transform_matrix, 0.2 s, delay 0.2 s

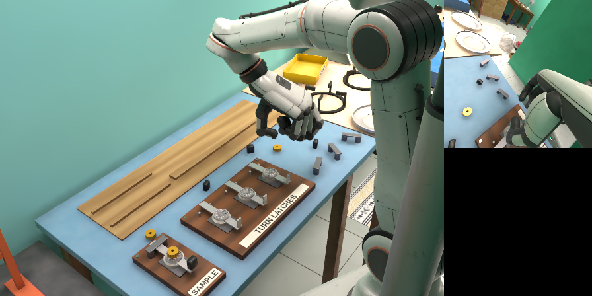R 483 -33 109, 0 1 -100, -63 -77 -1, 26, tips 23 33 155, 24 99 157, 9 62 105, -14 58 90, -30 55 83. Base. Camera -288 490 736, 75 -34 -57, -44 -90 -4
matrix: 0.775 -0.632 0.003 0.483 -0.632 -0.775 0.010 -0.033 -0.003 -0.009 -1.000 0.109; gripper: 0.026; thumb: 0.023 0.033 0.155; index: 0.024 0.099 0.157; middle: 0.009 0.062 0.105; ring: -0.014 0.058 0.090; little: -0.030 0.055 0.083
base: 0.000 0.000 0.000

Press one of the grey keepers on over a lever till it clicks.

matrix: 0.727 -0.687 -0.004 0.486 -0.687 -0.727 0.003 -0.051 -0.005 0.000 -1.000 0.103; ring: -0.014 0.058 0.093; little: -0.030 0.055 0.085
